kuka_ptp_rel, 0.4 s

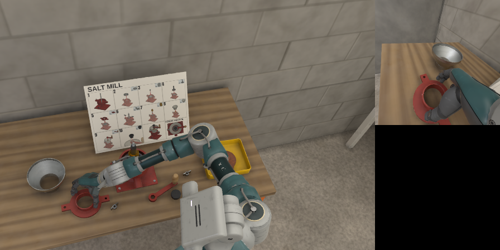R joints 78 21 -107 87 49 -32 76, 567 118 803, -13 33 -93, 93 37 1, 86, tips 15 -4 124, 23 97 125, 6 97 125, -10 40 66, -22 39 60. Torso joints 675. Base. Camera -87 302 2153, 42 -43 -80, -61 -78 10

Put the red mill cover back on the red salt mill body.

PTP_REL {A1 -1.63, A2 -0.43, A3 0.09, A4 -1.45, A5 -1.22, A6 0.82, A7 -0.09}
GRIP(85.9)
